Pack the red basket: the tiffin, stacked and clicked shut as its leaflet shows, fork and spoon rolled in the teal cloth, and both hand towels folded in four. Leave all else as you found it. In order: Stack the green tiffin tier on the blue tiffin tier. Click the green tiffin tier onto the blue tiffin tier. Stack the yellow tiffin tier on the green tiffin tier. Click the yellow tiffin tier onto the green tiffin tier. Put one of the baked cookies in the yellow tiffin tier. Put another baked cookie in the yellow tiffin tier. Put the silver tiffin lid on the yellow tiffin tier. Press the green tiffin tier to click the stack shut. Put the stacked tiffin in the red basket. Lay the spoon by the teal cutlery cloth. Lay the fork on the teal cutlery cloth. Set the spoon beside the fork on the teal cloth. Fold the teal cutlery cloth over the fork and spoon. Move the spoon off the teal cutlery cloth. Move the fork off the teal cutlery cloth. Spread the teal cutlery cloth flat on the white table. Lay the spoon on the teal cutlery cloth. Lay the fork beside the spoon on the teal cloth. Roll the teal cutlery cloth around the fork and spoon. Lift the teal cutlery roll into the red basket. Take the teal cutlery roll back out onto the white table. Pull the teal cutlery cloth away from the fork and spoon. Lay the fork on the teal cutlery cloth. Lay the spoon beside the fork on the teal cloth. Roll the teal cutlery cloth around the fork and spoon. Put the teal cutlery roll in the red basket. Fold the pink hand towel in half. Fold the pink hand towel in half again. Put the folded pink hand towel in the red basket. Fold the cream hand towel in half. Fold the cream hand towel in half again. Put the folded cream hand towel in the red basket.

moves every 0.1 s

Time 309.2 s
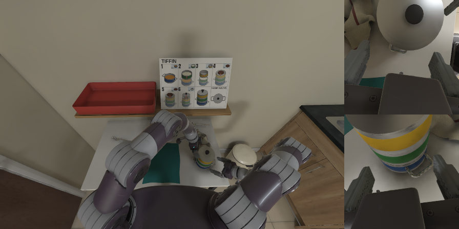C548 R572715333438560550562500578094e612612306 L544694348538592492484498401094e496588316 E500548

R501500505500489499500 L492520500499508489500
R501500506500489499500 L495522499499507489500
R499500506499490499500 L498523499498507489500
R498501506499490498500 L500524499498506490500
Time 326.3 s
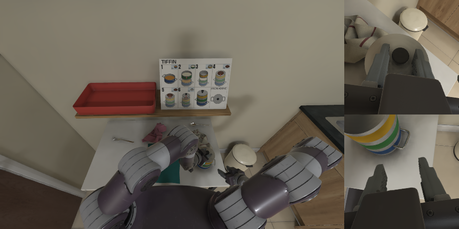C548 R580704320480577561595500532051e613595295 L560694344567554550560500420038e510596306 E500548

L505500503
L503499502
hold
hold
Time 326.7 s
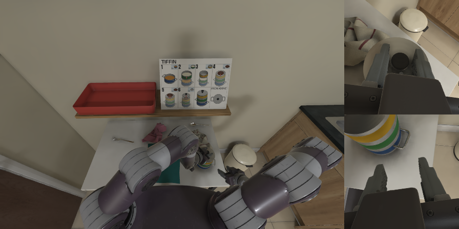C548 R580704320480577561595500532051e613595295 L562695346567554550560500420038e510597306 E500548

L499499499500500499463
hold
hold
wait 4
L500498498
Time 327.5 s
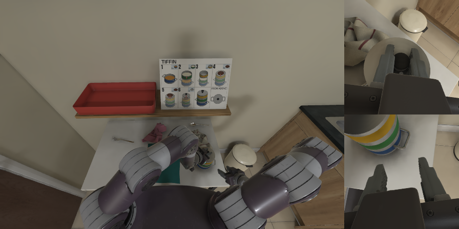C548 R580704320480577561595500532051e613595295 L562694346568554550560499420025e510597307 E500548

L500497498501500501500
L499496499
L499495499
L499493500500500500500
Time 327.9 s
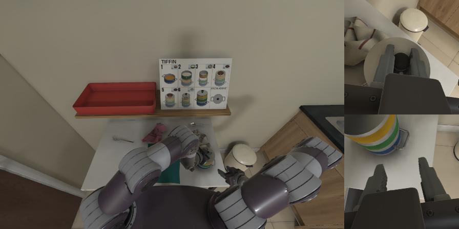C548 R580704320480577561595500532051e613595295 L562694345567555550560501420025e510596306 E500548

L499492500
L499492500
L499492499
L499489498
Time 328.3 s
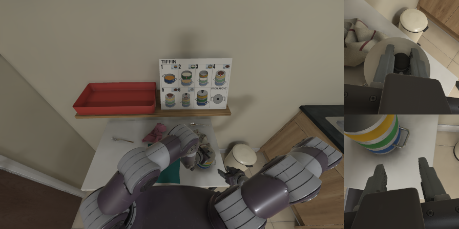C548 R580704320480577561595500532051e613595295 L562692346567555550560500420025e510594306 E500548

L499488498
L499488499
L499489499
L499490499
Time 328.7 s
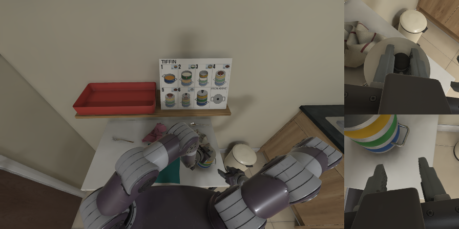C548 R580704320480577561595500532051e613595295 L562688345567555550560500420025e509590305 E500548

L499492499
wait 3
L499497499
hold
hold
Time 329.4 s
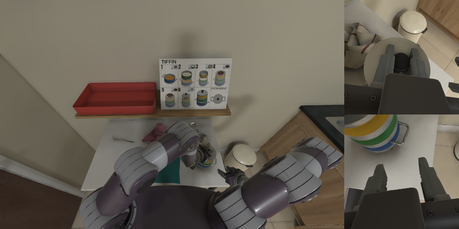C548 R580704320480577561595500532051e613595295 L562687346567555550560500420025e509589305 E500548

hold
L494490500
L490481501501498500500
L485471503501496500500
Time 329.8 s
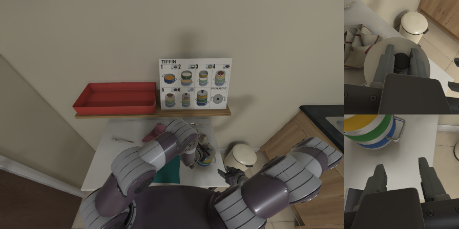C548 R580704319479577561595500532051e613595295 L559683346566555552561501421025e507586305 E500548

L482465503500495499500
L480461504500495499500
L480460504501495499500
L480460503501495499500
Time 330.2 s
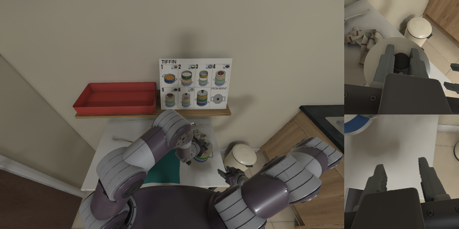C548 R580704320479577561595500532051e613595295 L551668348562555556567501425025e501572302 E500548

L481460503500495499500
L481459503500496499500
L481459502501496499500
L481459501501496500500
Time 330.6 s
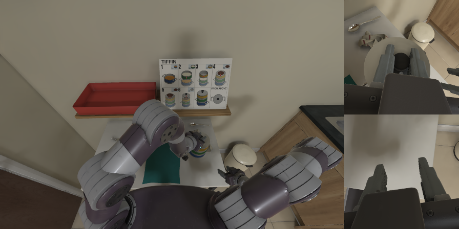C548 R580704320479577561595500532051e613595295 L543652349559554560571500430025e492559297 E500548

L481459501500497500500
L482458501500497499500
L483460501501497499500
L486466501501497499500
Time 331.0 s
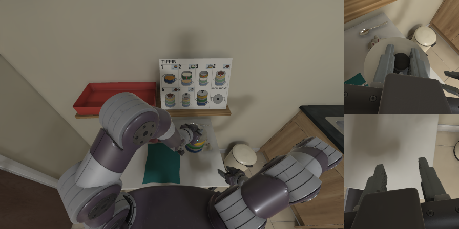C548 R580704320479577561595500532051e613595295 L536636350556554562574500433025e481547289 E500548

L489475500
L494485499
L497493499501499500500
hold
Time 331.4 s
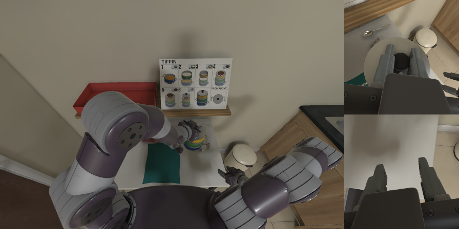C548 R580704320480577561595500532051e613595295 L535632350555554563575501434025e477543285 E500548

hold
hold
hold
L498488499
L499478499
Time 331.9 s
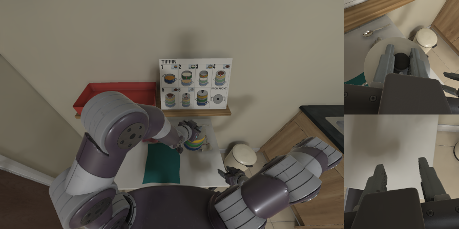C548 R580704320480577561595500532051e613595295 L535631350555554563575500434025e476543284 E500548

L499465499500500499500
L498458498
L497453499
L497452500501499500500
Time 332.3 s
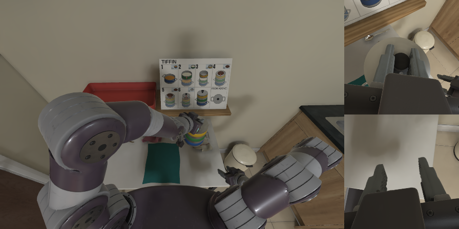C548 R580704320479577561595500532051e613595295 L534616350556555563575500434025e469537275 E500548

L496452502
L494453503501499499500
L491459504501497499500
L490464505500497499500
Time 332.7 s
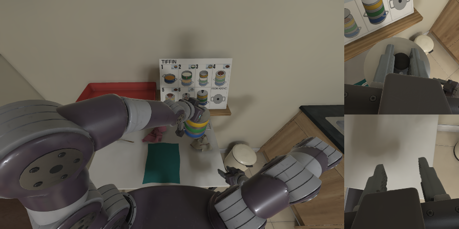C548 R580704320480577561595500532051e613595295 L532598351554555564576500436025e462534267 E500548

L488467506500496499500
L480466509501495499500
L472468513501493499500
L466477514501491500500
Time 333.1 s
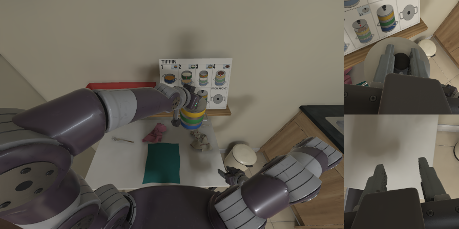C548 R580704320479577561595500532051e613595295 L525585355550555567581499441025e457532263 E500548

L462487515501490500500
L458493516501489500500
L455494516500488499500
L452496516500488499500
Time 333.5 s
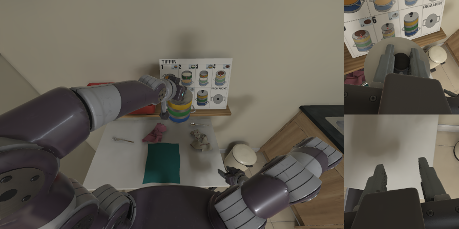C548 R580704320480577561595500532051e613595295 L509581361539555574589500454025e455532260 E500548

L449497515500488499500
L449497513501488500500
L450497512501488500500
L451498510500487500500
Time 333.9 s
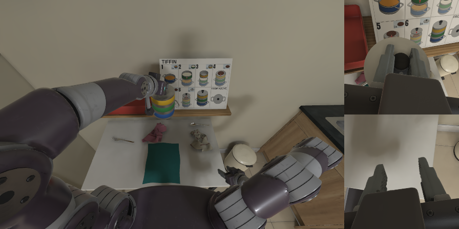C548 R580704320480577561595500532051e613595295 L492581366528555579594500467025e454532257 E500548

L451499509500487500500
L452499508501488500500
L451498508501488500500
L451498507500487499500
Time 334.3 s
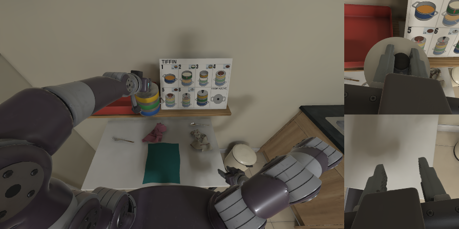C548 R580704320480577561595500532051e613595295 L473581371514555583599500484025e455532257 E500548

L451499506500487499500e500497504
L451499505500488500500e501497505
L452499504500488500500
L461499502501490500500
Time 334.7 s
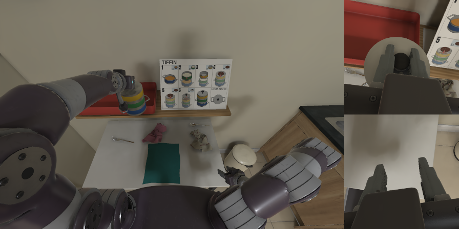C548 R581704320480577561595500532051e614596295 L451582374498555583600500503025e455532259 E500548

L472498501501493500500
L485498499500496500500
hold
hold
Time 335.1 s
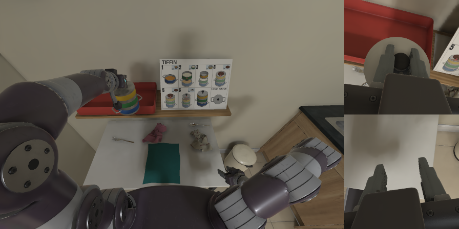C548 R581704320480577561595500532051e614595295 L444582374492555583600500510025e455532260 E500548

L500498498501500500500
L499498498
hold
L499498498
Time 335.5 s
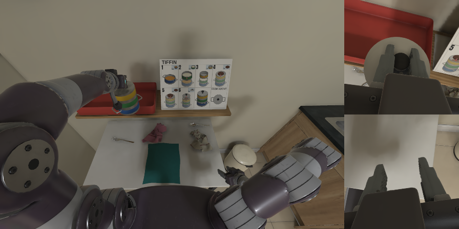C548 R581704320480577561595500532051e614595295 L444582374492555583600500510025e455532260 E500548

hold
L498497498
L489497499500498500500
L479497501501496500500
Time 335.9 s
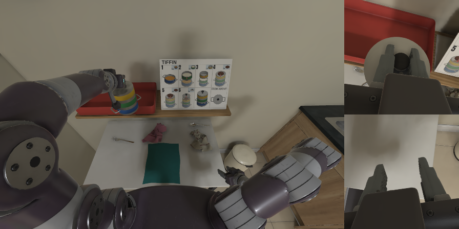C548 R580704320480577561595500532051e614595295 L441582375491555583599500511025e455532261 E500548

L467498504501494500500
L458498506501492500500
L455498508500491500500
L456498510501491500500
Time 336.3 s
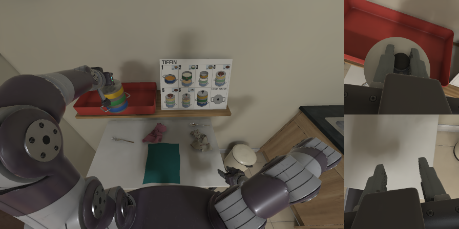C548 R581704320480577561595500532051e614595295 L427582378483555582598500521025e453533266 E500548

L457497511501491501500
L459497511501491501500
L460497512501491500500
L461497513501492500500
